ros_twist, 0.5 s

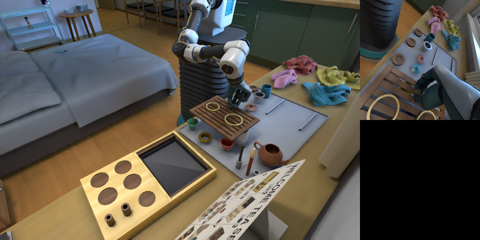R 425 -505 115, -5 -23 -97, 22 95 -23, 7, tips 14 31 124, 23 54 125, 5 51 124, -10 43 56, -22 42 51. Base. Camera 734 -1187 631, -52 57 -63, 76 65 -4

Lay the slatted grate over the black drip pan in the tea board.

twist: {linear: {x: 0.000, y: 0.002, z: 0.001}, angular: {x: 0.00, y: 0.00, z: 0.00}}
gripper: {position: 0.000}
thumb: {thumb_x: 0.000, thumb_y: 0.000, thumb_z: 0.000}
index: {index_x: 0.000, index_y: 0.000, index_z: 0.000}
middle: {middle_x: 0.000, middle_y: 0.000, middle_z: 0.000}
ring: {ring_x: 0.000, ring_y: 0.000, ring_z: 0.000}
little: {little_x: 0.000, little_y: 0.000, little_z: 0.000}
cmd_vel: {linear: {x: -0.006, y: -0.037}, angular: {z: 0.000}}
